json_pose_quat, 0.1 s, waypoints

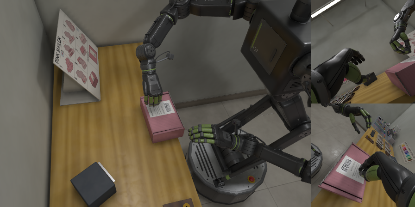R 499 -41 865, -1 7 -100, -5 100 7, 0, tips 15 41 124, 21 51 126, 4 49 125, -12 51 122, -28 52 109. L 402 172 888, 91 -24 -35, -35 6 -94, 50, tips 15 -14 125, 21 -79 125, 4 -79 125, -13 -79 122, -27 -82 110. Base. Camera 688 620 1680, -17 -62 -77, -97 23 4
{"right": {"position": [0.499, -0.041, 0.865], "rotation": [0.004, 0.026, -0.999, -0.037], "gripper": 0.000, "thumb": [0.015, 0.041, 0.124], "index": [0.021, 0.051, 0.126], "middle": [0.004, 0.049, 0.125], "ring": [-0.012, 0.051, 0.122], "little": [-0.028, 0.052, 0.109]}, "left": {"position": [0.402, 0.172, 0.888], "rotation": [0.340, -0.511, 0.643, -0.458], "gripper": 0.050, "thumb": [0.015, -0.014, 0.125], "index": [0.021, -0.079, 0.125], "middle": [0.004, -0.079, 0.125], "ring": [-0.013, -0.079, 0.122], "little": [-0.027, -0.082, 0.110]}, "base": [0.000, 0.000, 0.000]}

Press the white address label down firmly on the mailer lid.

{"right": {"position": [0.515, -0.042, 0.855], "rotation": [0.001, 0.025, -0.999, -0.035], "gripper": 0.001, "thumb": [0.015, 0.044, 0.123], "index": [0.021, 0.048, 0.124], "middle": [0.004, 0.050, 0.124], "little": [-0.028, 0.053, 0.109]}, "left": {"position": [0.402, 0.173, 0.888], "rotation": [0.340, -0.510, 0.643, -0.458], "thumb": [0.015, -0.013, 0.125], "little": [-0.027, -0.082, 0.109]}}
